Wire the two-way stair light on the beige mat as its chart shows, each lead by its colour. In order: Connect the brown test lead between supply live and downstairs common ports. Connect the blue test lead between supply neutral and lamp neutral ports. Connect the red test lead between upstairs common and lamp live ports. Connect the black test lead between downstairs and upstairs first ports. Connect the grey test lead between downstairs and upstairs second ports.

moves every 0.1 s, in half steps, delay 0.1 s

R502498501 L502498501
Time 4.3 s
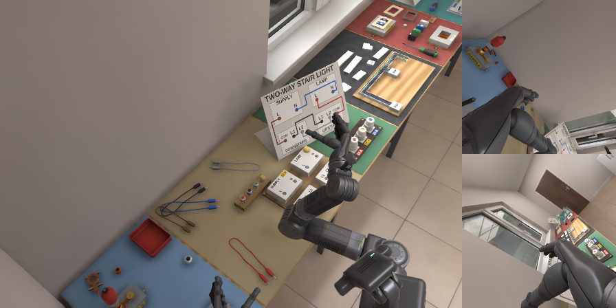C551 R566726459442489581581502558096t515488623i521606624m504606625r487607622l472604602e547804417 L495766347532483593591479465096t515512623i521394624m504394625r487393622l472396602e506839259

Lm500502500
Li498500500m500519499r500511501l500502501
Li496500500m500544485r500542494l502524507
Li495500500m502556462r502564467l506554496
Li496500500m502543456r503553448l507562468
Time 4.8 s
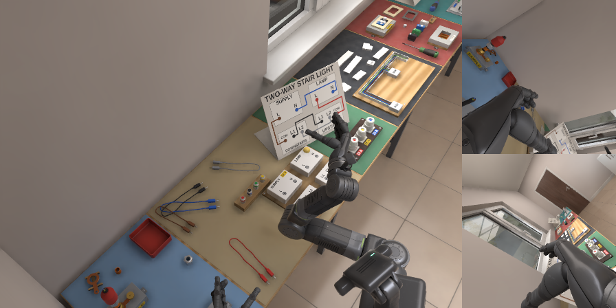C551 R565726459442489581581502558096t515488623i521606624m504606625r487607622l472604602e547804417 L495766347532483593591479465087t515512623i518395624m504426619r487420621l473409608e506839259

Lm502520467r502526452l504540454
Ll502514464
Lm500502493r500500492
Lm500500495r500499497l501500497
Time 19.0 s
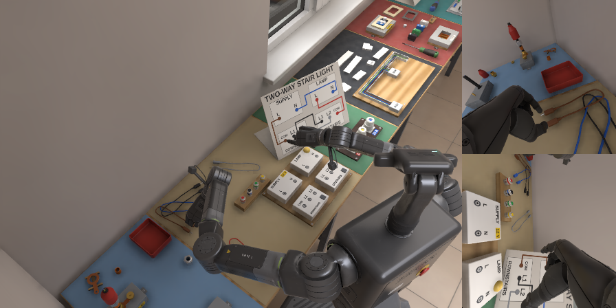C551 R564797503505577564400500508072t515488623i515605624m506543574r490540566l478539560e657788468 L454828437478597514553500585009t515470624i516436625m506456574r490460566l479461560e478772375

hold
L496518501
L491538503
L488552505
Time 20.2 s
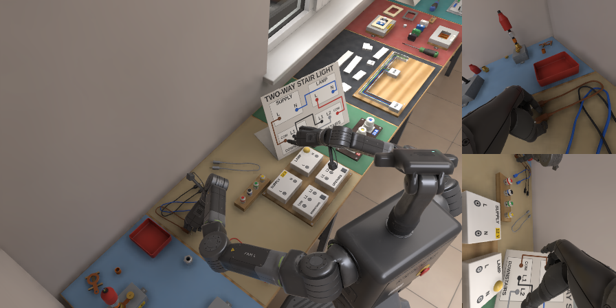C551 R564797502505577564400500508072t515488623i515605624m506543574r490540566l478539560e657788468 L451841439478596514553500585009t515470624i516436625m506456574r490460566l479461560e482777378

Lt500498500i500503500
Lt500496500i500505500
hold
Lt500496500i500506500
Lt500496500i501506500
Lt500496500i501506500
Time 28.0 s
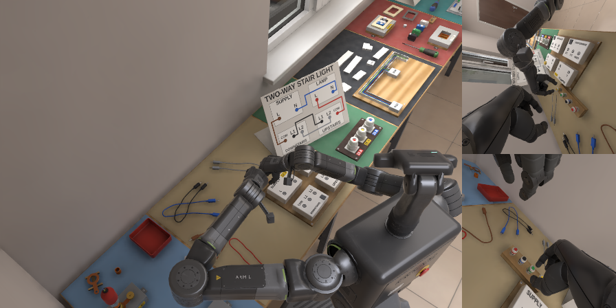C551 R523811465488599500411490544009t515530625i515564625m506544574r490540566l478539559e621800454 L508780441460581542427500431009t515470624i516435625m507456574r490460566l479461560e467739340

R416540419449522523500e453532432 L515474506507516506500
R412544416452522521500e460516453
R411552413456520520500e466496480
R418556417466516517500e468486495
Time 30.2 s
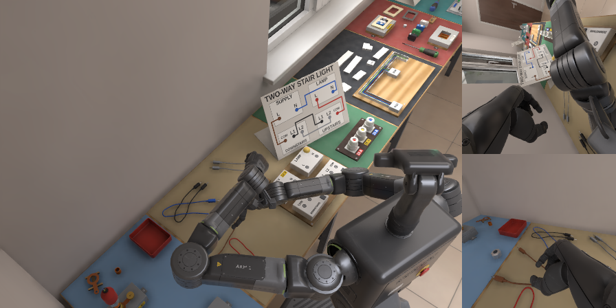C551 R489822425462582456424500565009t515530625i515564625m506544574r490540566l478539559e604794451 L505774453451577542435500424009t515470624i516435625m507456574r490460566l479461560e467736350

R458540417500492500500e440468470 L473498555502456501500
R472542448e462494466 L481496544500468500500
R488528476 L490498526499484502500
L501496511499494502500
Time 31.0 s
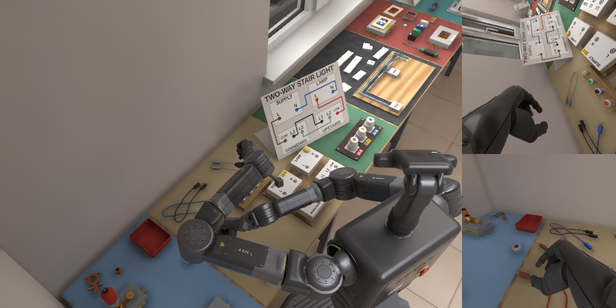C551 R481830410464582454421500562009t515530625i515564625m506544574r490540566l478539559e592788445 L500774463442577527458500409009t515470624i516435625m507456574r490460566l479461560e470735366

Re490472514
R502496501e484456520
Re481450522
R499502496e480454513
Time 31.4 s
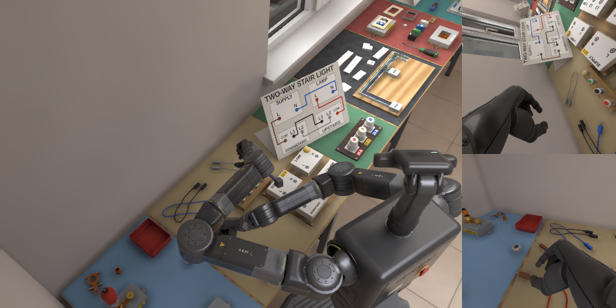C551 R481830410464582455421500562009t515530625i515564625m506544574r490540566l478539559e591783447 L500774463442577527458500409009t515470624i516435625m507456574r490460566l479461560e470735366

R493516488502500499500e475470493
R487532480e475494472
R485540475e477512460
R486540477502502499500
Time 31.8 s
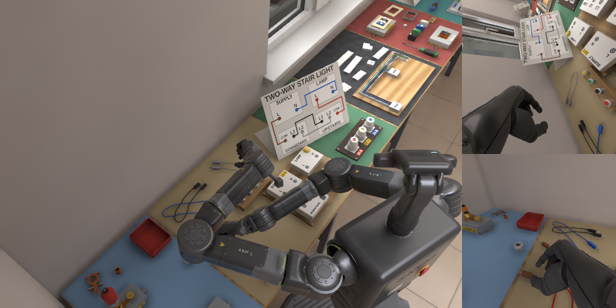C551 R479835408465582455421500562009t515530625i515564625m506544574r490540566l478539559e586777447 L500774463442577527458500409009t515470624i516435625m507456574r490460566l479461560e470735366

R489532480
R492522485
R497514491
R499506496
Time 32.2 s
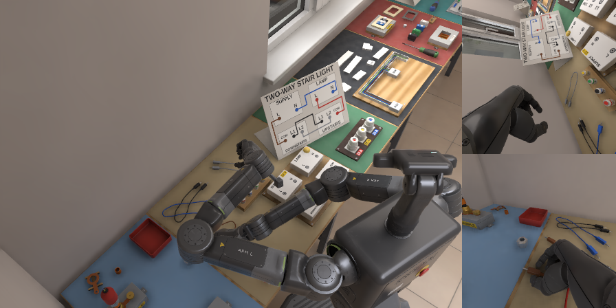C551 R476841404465583456422500562009t515530625i515564625m506544574r490540566l478539559e583781440 L500774463442577527458500409009t515470624i516435625m507456574r490460566l479461560e470735366

hold
hold
Rt499505500i500496500 L478498483500506500500t500504500i499496500
Rt499506500i500495500 L451498462500514500500
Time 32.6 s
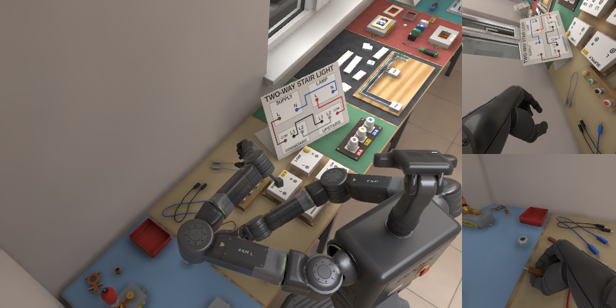C551 R476841404465583456422500562009t516530625i515564625m506544574r490540566l478539559e583781439 L500774463442577527458500409010t515470624i516435625m507456574r490460566l479461560e470735366

R501500498500500500500t499506500i500495500 L418498438502528501500
Rt499506500i501494500 L400498422502540501500i500499500
Rt499506500i501494500 L397498424502544501500
Rt499505498i501495498 L405498432501542502500
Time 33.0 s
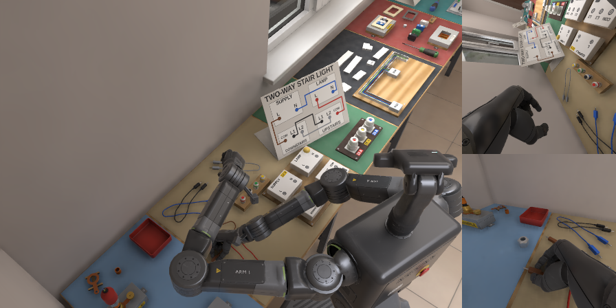C551 R476841404465583456422500562002t516534625i516559626m506544574r490540566l478539559e583781438 L483774451448576538441500419015t515474624i515432625m507456574r490460566l479461560e467738346

Rt500511496i502489496m500500498r500500498l501500498 L415498441501542502500
Rt501517493i503483493m500500497r500500497 L419498443499542502500
Rt501519493i503483493m500500497l501501497 L421498443499544502500
Ri503482493m500500497r500500497 L414498439499548502500
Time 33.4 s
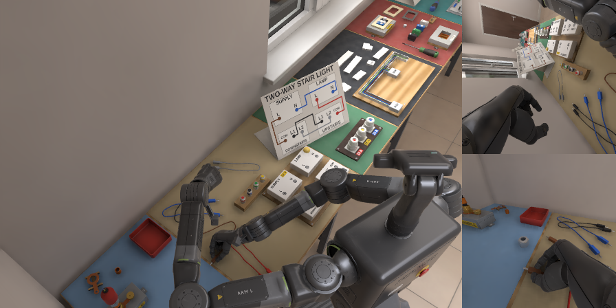C551 R476841404465583456422500562000t517536624i516557626m506544572r490540564l479539558e583781439 L467774440460576552421500439015t515474624i515432625m507456574r490460566l479461560e468741327

Rm500500497r500500497l501500498 L402498431502552501500
Rm500500497l500500498 L389496423502554501500
Rt500516494i501484493m500500497r500500497l500500498 L384496420502552501500
Rt501518493i502482492m500500497l500500498 L398498428502544501500
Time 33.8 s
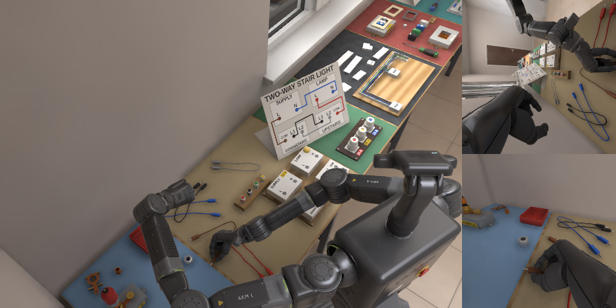C551 R476841404465583456422500562000t517536624i518557626m506544569r490540561l479540555e583781439 L447774426479575563405500468015t515474624i515432625m507456574r490460566l479461560e469743323

Rm500500497r500501497l500501498 L421498443502530501500
Ri503482493m500500497r500501497l500501498 L452500465499518502500
Rm500500497l500501498 L482498484
hold
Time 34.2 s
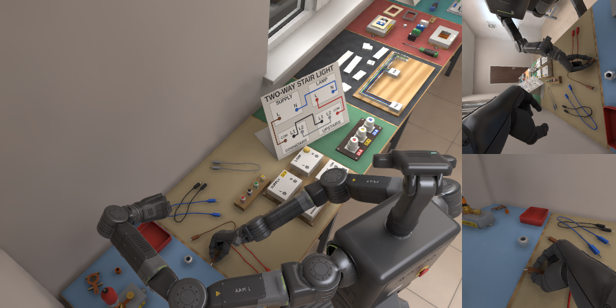C551 R476841404465583456422500562000t517536624i519557626m506544565r490541558l478541553e583781439 L433774416491574567401501486015t515474624i515432625m507456574r490460566l479461560e467744331

Rm500501498r500501499l500501499
Rt501515495i500484494l500501499
R502492501t501508498i499491497r500501499
R502468501r499501499e501498504
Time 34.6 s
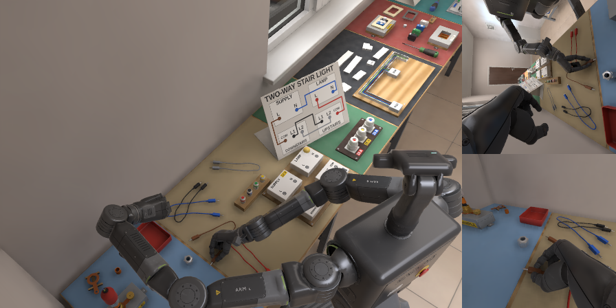C551 R476841404465583456422500562000t517536624i517558626m506545563r490542557l478542551e583781439 L433774416491574567401500487015t515474624i515432625m507456574r490460566l479461560e467744332

R499438502504496501500e505500510
R495412503519484506500i501491497e505496512
R493404504536470511500m500500501r500501500e495476515
R490410505548460514500e490466514
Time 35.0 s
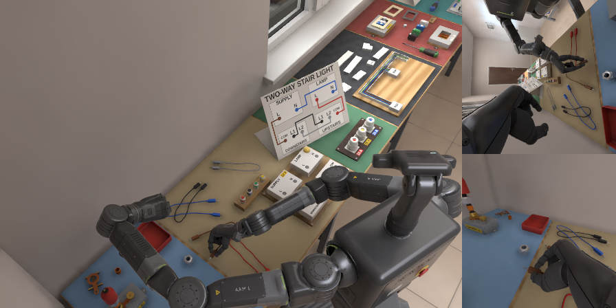C551 R475830405466585460418494557001t517536625i516558626m506545562r490542556l478542551e584781441 L433774416491574566401500487015t515474624i515432625m507456574r490460566l479461560e467744332

R490424505552456513500e489458516
R490434505552454513500e490464512
R493440504554454514500e490462512 L502498499
R493442504554454516500e490456512
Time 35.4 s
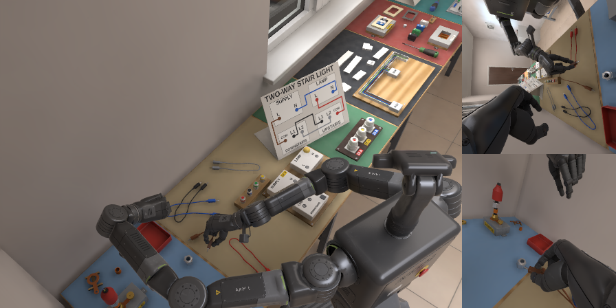C551 R472816407467593482407472525001t517536625i516558626m506545563r490543556l478542551e583774445 L433774416491574566401500487015t515474624i515432625m507456574r490460566l479461560e467744332

R493446504554456516500e491460510
R492446506554456516500e493468508
R492448506552454513500t501510497i502490497e493464508
R494450507554454514500t500509497i501491497e491460508
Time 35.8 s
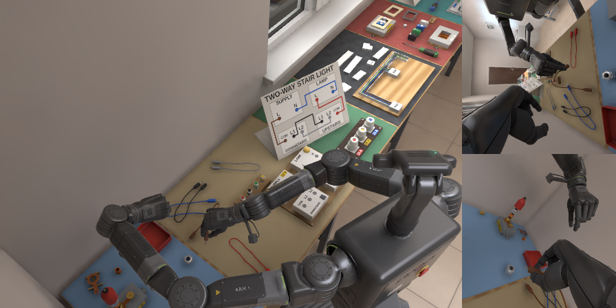C551 R470806409460591505409461484001t517536625i516558626m506545563r490543556l478542551e582767447 L433774416491574566401500487015t515474624i515432625m507456574r490460566l479461560e467744332

R494450507554454514500e492454506
R494450507554456514500e494460505
R493448510554456516500e494460505
R493448510554454516500i502490496e496460505
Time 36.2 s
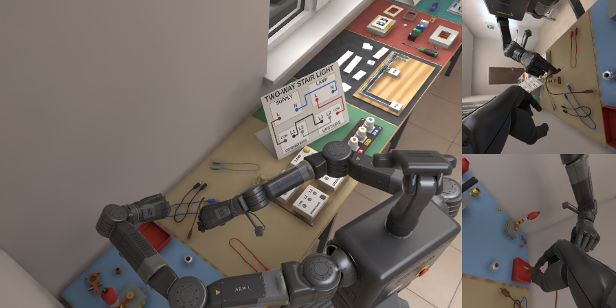C551 R468796411448582522424466445001t517536624i516558626m506545563r490543556l478542551e581758450 L433774416491574566401500487015t515474624i515432625m507456574r490460566l479461560e467744332

R492442512554454514500t501511497i502488496e492462500
R490438514554454514500t501510497i502490497e492454498
R490438514552456513500t501512496i502489496m500500499e493450496
R490446512542464513500t500509497i501490497e492458493
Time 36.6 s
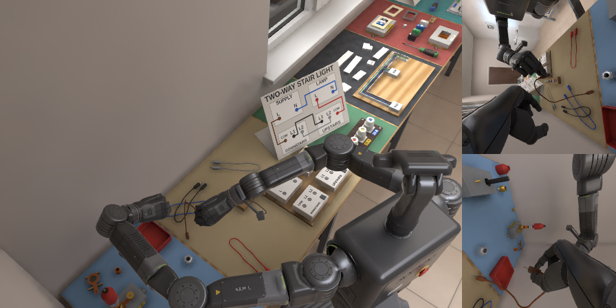C551 R465785414432567530448486416001t517536625i516558626m506545563r490543556l478542551e581751451 L433774416491574566401500487015t515474624i515432625m507456574r490460566l479461560e467744332

R494458507531474509500t500508498i501491497
R498472506517486505500
R501474504m500500501
R507446504
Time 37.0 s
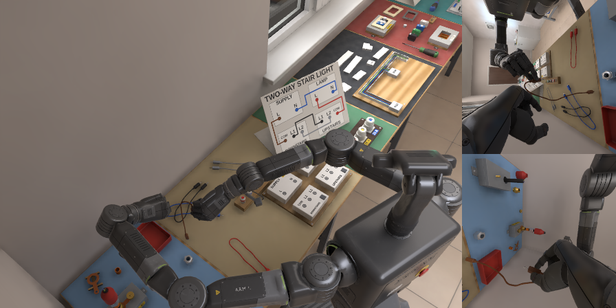C551 R463777415424557531462500407001t517535625i516558626m506545562r490543556l478542551e580745450 L433774416491574566401500487015t515474624i515432625m507456574r490460566l479461560e467744332

R515414506e503442503
R529396509
R542398514
R556406523
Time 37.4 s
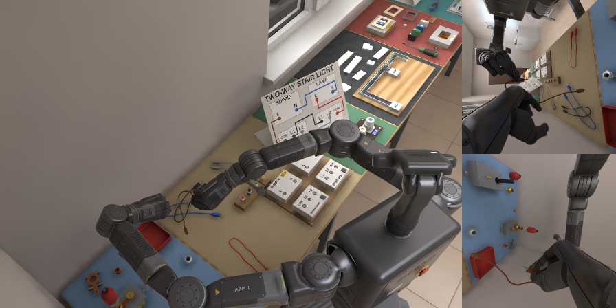C551 R466762417424557531462500407001t517535625i516558626m506545563r490543556l478542551e582736452 L433774416491574566401500487015t515474624i515432625m507456574r490460566l479461560e467743332

R567410528e552434536
R580420534e567426541
R593432538t501511496i502489496e578446548
R608444544t501513496i502488496e587478557
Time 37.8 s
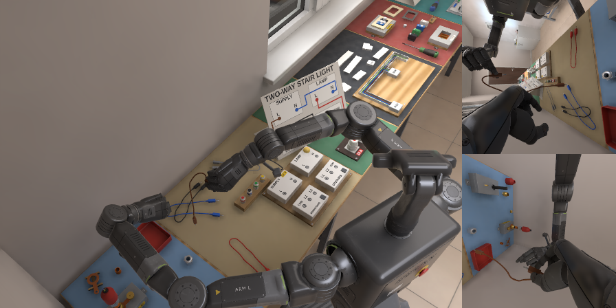C551 R479745423424557531462500407001t517535625i516558626m506545563r490543556l478542551e592723460 L433774416491574566401500487015t515474624i515432625m507456574r490460566l479461560e467744332

R617458549t501514495i502486495m500500499e596490558 L511496499
R620472554t501516495i503484494 L534496498502504501500
R616482551t501517494i503482493 L564496496504510499500
R607492546t501518494 L602494493509520498500
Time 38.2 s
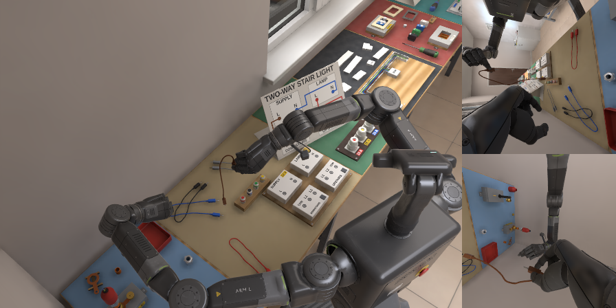C551 R500738433424557531462500407000t517536624i517558626m506545563r490543556l478542551e612720471 L436774416492574567401500488015t515474624i515432625m507456574r490460566l479461560e467744331

R593496538e586508528 L628492490513530498500
R580502534e575508520 L643494490515536498500
R567500528e562510514 L644496493518540497500
R552500522 L643498496518540497500
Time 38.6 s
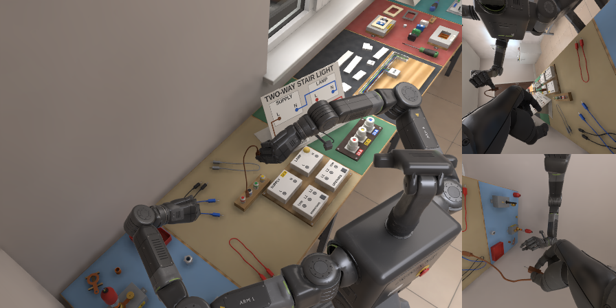C551 R518738440424557531462500407000t517536625i516557626m506545562r490543556l478542551e630722478 L461773415506568573400501507015t515474624i515432625m507456574r490460566l479461560e470745320

R539500518t500512496i502487495 L644504501518540497500
R526498512t500508497i501491497 L643510511516536496500
R515498506 L635518523513530498500e494502515
R508498502m500500501 L602524536509520498500e489502530
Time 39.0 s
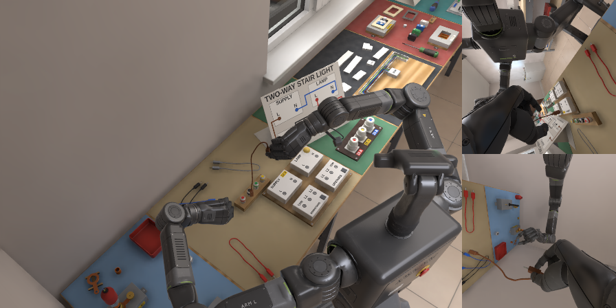C551 R524738443424557531462500407001t517535625i516558626m506545562r490543556l478542551e638724479 L489774416526560576405500532015t515474624i515432625m507456574r490460566l479461560e471745315

L565526540
L531520528501504498500
hold
hold
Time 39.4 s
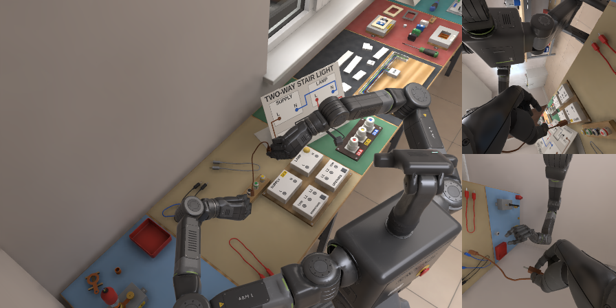C551 R525738443424557531462500407001t517535624i516558626m506545563r490543556l478542551e639724479 L500779422531557576408500538015t515474624i515432625m507456574r490460566l479461560e470746321

hold
hold
hold
L504498501
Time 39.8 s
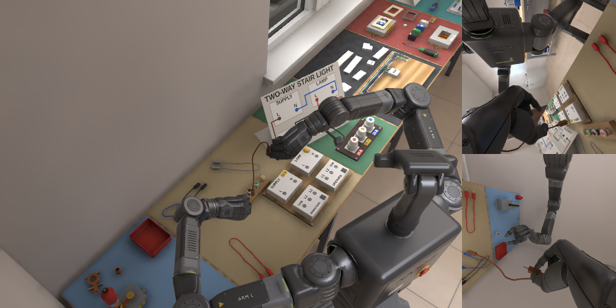C551 R525738443424557531462500407001t517535624i516558626m506545563r490543556l478542551e639724479 L500779422531557576408500538015t515474624i515432625m507456574r490460566l479461560e470746321

hold
hold
hold
hold
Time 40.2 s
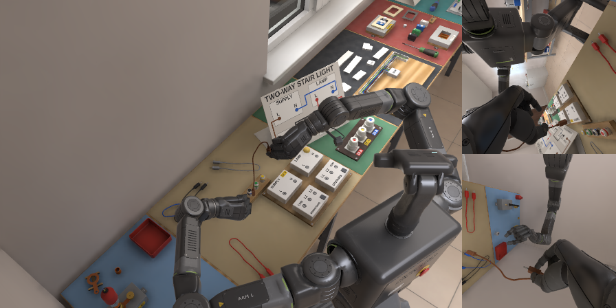C551 R525738443424557531462500407001t517535624i516558626m506545563r490543556l478542551e639724479 L500779422531557576408500538015t515474624i515432625m507456574r490460566l479461560e470746322

hold
hold
hold
L526514518500476500500
L547534539498454499500
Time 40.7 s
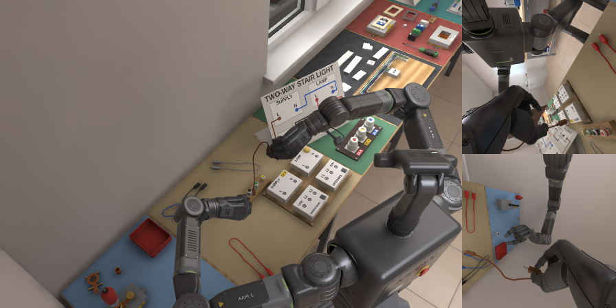C551 R525738443424557531462500407001t517535624i516558626m506545563r490543556l478542551e639724479 L501779422531557576407500537015t515474624i515432625m507456574r490460566l479461560e470746322

L559544549496442499500
L554542549496444499500
L546540549498450499500
L537538551500456500500
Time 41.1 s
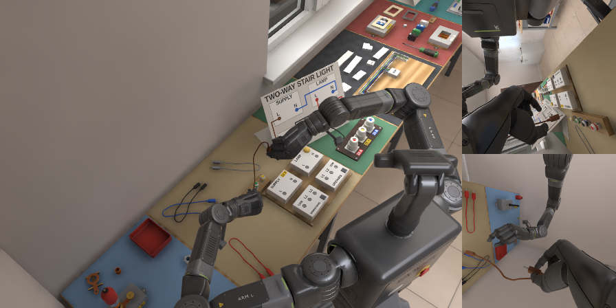C551 R525738443424557531462500407001t517535624i516558626m506545563r490543556l478542551e639724479 L509788431502560580400501502015t515474624i515432625m507456574r490460566l479461560e470747320

L526536552501464498500
L519534549501474498500e488496555
L511526539e490492547
L504518528e494498534
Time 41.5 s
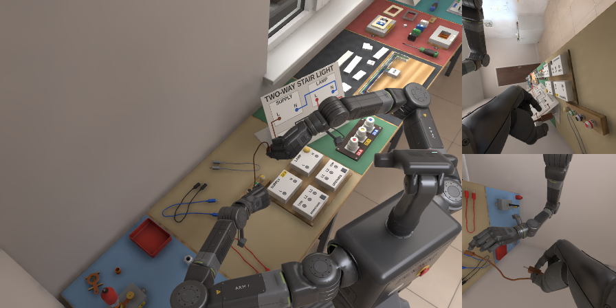C551 R525738443424557531462500407001t517535624i516558626m506545563r490543556l478542551e639724479 L513795441485560579402502480015t515474624i515432625m507456574r490460566l479461560e468748329

L501510517
L502506509
hold
hold
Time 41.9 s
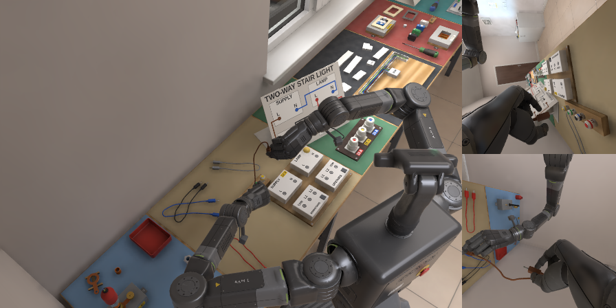C551 R525738443424557531462500407001t517535624i516558626m506545563r490543556l478542551e639724479 L512798444485560579402502480015t515474624i515432625m507456574r490460566l479461560e467748334

hold
L504498501t500496500i500505500
hold
L506498500i500505500
L504496499t500497500i500505500
Lt500497500i501505500
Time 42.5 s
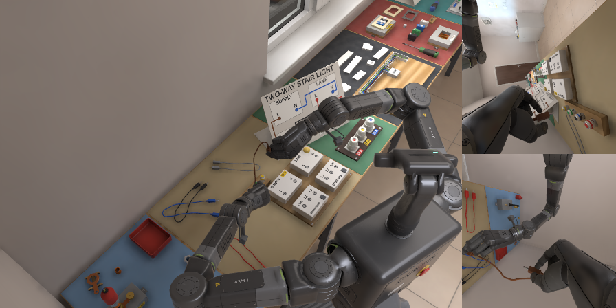C551 R525738443424557531462500407001t517535624i516558626m506545563r490543556l478542551e639724479 L513798444485560579402502480009t515471624i515436625m507456574r490460566l479461560e467748335

Li501505500
Lt500497500i501505500
Lt500497500i500505500
Li500505500
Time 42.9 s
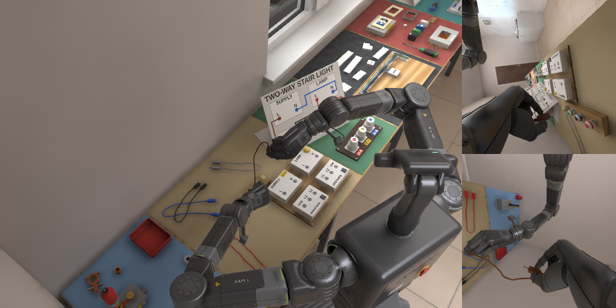C551 R525738443424557531462500407001t517535624i516558626m506545563r490543556l478542551e639724479 L513797444485560579402502480004t515468624i516442626m507456574r490460566l479461560e467748335

Li500504499
Lt501491497i502510496m500500498r500500498l500499498
R510510501 Lt502484495i503516493m500500497r500500497l501500497
R524532503502498501500 Lt502482494i503516493m500500497
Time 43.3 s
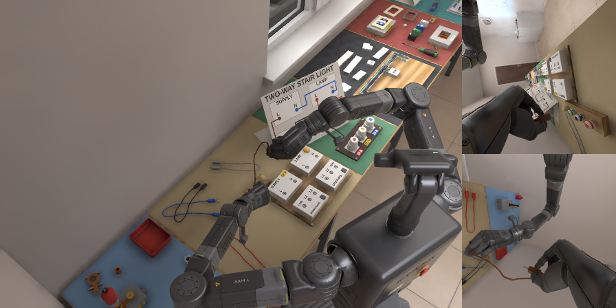C551 R525738443424557531462500407001t517535624i516558626m506545563r490543556l478542551e639724479 L513797444485560579402502480002t515468624i516444626m507456574r490460565l479461559e467748335

R541564508502496501500 Lt502482494i503517493m500500497r500500497l501499497
R559592513501492502500t499508498 Lm500500497r500500497l501500497
R569612514499490502500e577578508 Lm500500497
R573620515501488502500e579584501 Lm500500497r499500497l500500498
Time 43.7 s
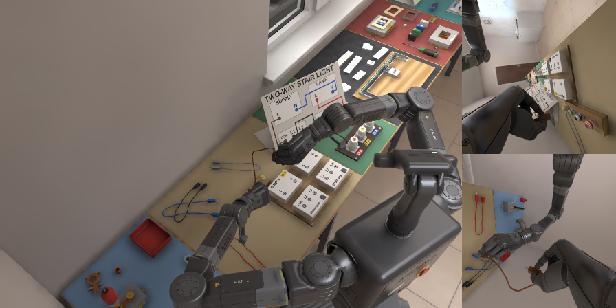C551 R531749444423557529465500406001t517535624i516558626m506545563r490543556l478542551e646732481 L513798444485560579402502480001t515466624i517445625m507456570r491460561l479460555e467748335

R571622513501486502500e581584493
R569620512501486502500e582588485 L502498499500498500500m500500497r500499497l500499498
R569620512501486502500e580582476 L511490505502500501500
R569624514502484501500e574580470 L530478517502506501500
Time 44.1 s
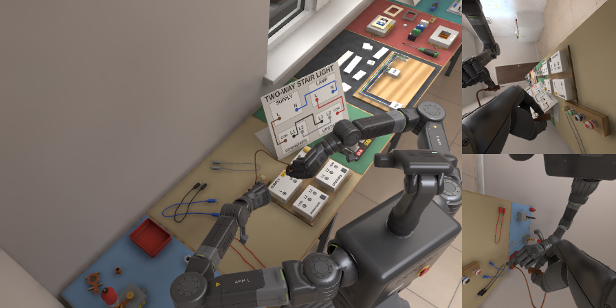C551 R544772447420555523473500404001t516535625i516557626m506545563r490543556l478542551e662748480 L513797445484560579402502479001t515466624i517445625m507456567r490460558l479460553e467748335

R565624513502484501500e567574466 L560470537502514499500m500500497r499499499l500499499
R561624514502486501500e559570463 L593476559502522499500
R554628514503488503500t501509498e549564462 L609506570502528499500
R549632512501490502500 L607546569502532499500m500499499r500499499l500499499
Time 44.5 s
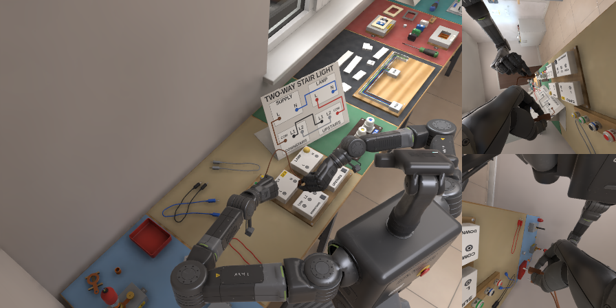C551 R557796449417554515482501402001t516535625i516557626m506545563r490543556l478542551e675763474 L523793451491559581401502487001t515466624i517445625m507456563r490459557l479459552e467747345

R535614508502492501500 L587584557503532497500
R518586501 L567614543505528497500
R505552497t501510497i501490497 L541614525504520499500
R501530498t501509497 L520590510e529580515
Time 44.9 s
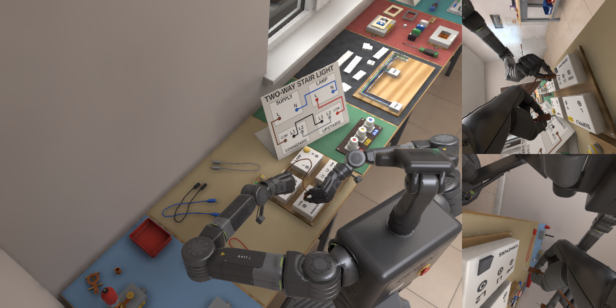C551 R564818451416553511488501401001t516535625i516558626m506545563r490543556l478542551e680774467 L542807463508557581400504508001t515466624i517445625m507455562r490458556l478458551e471762365

R501514498 L508556502502504501500e517544505
L502532499e509524498
R501500498 L501518498e504514499
Le502504501
